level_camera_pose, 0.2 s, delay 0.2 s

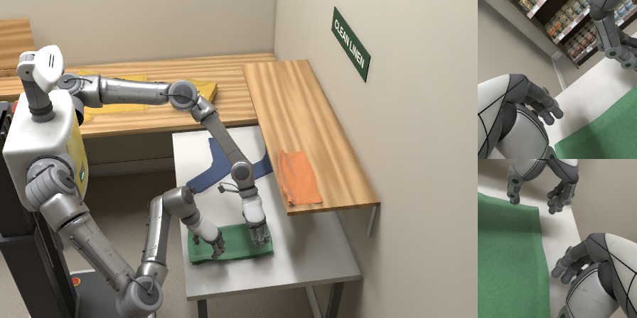R -106 1353 1147, -12 98 14, 90 16 -40, 58, tips 13 14 134, 25 88 136, 6 88 135, -11 88 131. L 59 1350 1190, 16 99 3, -25 2 97, 58, tips 13 -14 134, 25 -88 135, 7 -88 136, -11 -88 131. Base. Camera 2194, 0 64 76, 100 0 0
R474838537488598514590516460058t500500500i500500500m500500500r500500500 L515837548516599503475502597058t500500500i500500500m500500500r500500500 B500500500

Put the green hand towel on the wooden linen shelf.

R475839536488598518568521430058 L514838548516599503475501597057m500499500
